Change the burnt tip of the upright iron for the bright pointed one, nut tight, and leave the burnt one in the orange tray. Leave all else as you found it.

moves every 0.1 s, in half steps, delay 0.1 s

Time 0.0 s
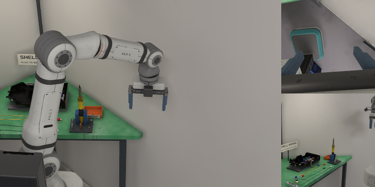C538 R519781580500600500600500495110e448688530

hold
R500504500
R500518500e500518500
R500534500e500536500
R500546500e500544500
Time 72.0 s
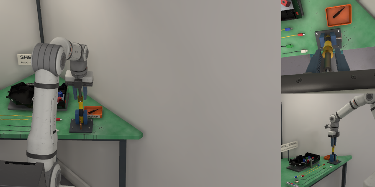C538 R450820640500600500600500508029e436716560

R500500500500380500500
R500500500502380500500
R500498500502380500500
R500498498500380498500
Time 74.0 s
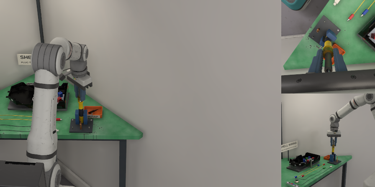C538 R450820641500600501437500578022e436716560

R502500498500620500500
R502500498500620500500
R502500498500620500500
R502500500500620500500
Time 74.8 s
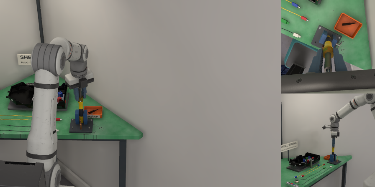C538 R450820641500600501590500545022e436716560

R502500500500620500500
R502500500500620500500
R502500500500620500500
R502500500500620500500
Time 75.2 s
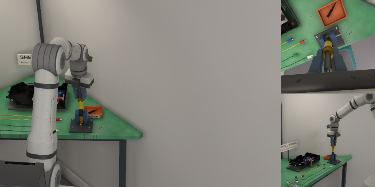C538 R450820640500600500591500458022e436716560

R502500500500620500500
R502500500500620500500
R502500500500618500500
R502500500500618500500
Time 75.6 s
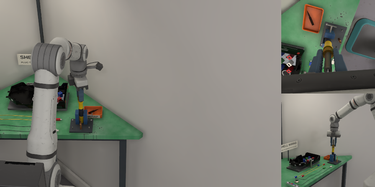C538 R450820641500600500524500403022e436716560

R502500498500620500500
R502500498500620500500
R502500498500620500500
R502500498500620500500
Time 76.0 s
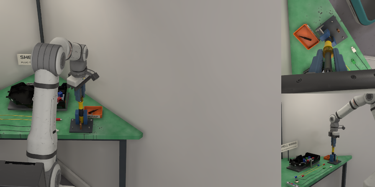C538 R450820641500600500440500420022e436716560

R502500498500620500500
R502500498500604500510
R502500498500522500507
R500500500500432500500
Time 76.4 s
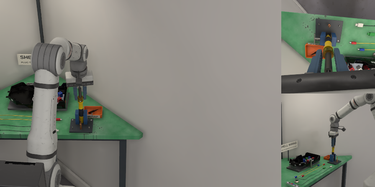C538 R450820640500600501401500483030e436716560

R498500500500388500500
R500500500500378500500
R500498500500378500500
R500498500500380500500
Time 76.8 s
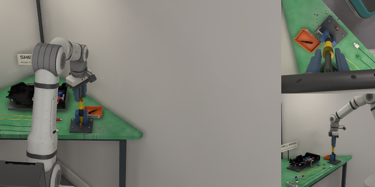C538 R450820640500600500444500417029e436716560

R500500500500380500500
R500500500500380500500
R500500500500380500500
R500500500500380500500
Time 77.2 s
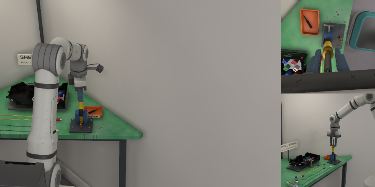C538 R450820640500600500530500404029e436716560

R500500500500380500500
R500498500500378500500
R500498500500378500500
R500500500500380500500
